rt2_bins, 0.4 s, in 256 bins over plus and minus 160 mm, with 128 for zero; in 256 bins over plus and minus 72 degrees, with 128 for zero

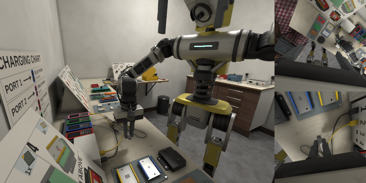R 427 -146 60, 0 0 -100, 91 -42 0, 15. L 449 57 447, 0 0 -100, 0 -100 0, 110. Base. Camera 736 181 380, -71 -65 -28, -68 73 2

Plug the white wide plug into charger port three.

0 148 117 128 128 128 63 255 128 128 128 128 128 128 0 128 128 128
